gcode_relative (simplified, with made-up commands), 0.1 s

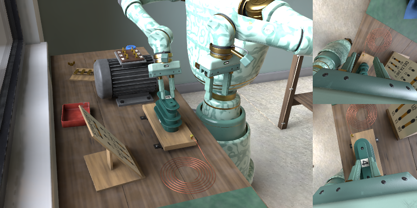R 410 162 146, 9 43 -90, 98 -21 0, 25. L 383 399 257, 0 0 -100, 100 1 0, 52. Base. Camera 966 1073 716, -42 -76 -49, -87 49 0

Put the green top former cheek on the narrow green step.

T1 G91 G1 X0.2 Y0.2 Z-4.1 A0.0 B0.0 C0.0 S0.0
